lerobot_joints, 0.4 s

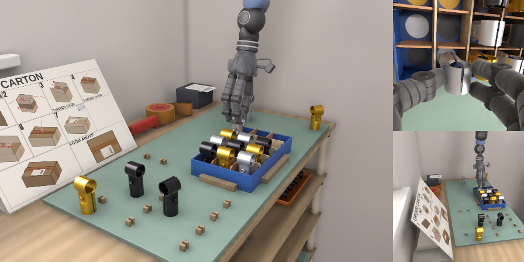R joints 9 125 -96 119 10 8 80, 136 -802 126, 25 4 -97, 96 13 25, 28, tips 0 -26 177, 15 25 178, -15 24 178. Torso joints 876. Base. Camera 949 -264 470, -70 -60 -38, -65 76 -1
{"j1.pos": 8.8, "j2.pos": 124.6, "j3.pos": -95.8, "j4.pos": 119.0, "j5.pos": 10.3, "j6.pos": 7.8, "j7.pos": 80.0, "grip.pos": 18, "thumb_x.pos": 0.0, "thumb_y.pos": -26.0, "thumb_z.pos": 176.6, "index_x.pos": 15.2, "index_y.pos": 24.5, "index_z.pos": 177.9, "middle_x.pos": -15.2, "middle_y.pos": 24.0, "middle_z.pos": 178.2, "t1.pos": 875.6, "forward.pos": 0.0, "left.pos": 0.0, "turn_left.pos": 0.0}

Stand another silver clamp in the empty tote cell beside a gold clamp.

{"j1.pos": 9.3, "j2.pos": 121.5, "j3.pos": -96.7, "j4.pos": 117.6, "j5.pos": 10.9, "j6.pos": 5.9, "j7.pos": 79.4, "grip.pos": 9, "thumb_x.pos": 0.0, "thumb_y.pos": -12.8, "thumb_z.pos": 172.1, "index_x.pos": 15.2, "index_y.pos": 14.5, "index_z.pos": 174.9, "middle_x.pos": -15.2, "middle_y.pos": 13.1, "middle_z.pos": 175.2, "t1.pos": 875.7, "forward.pos": -0.1, "left.pos": 0.0, "turn_left.pos": 0.0}
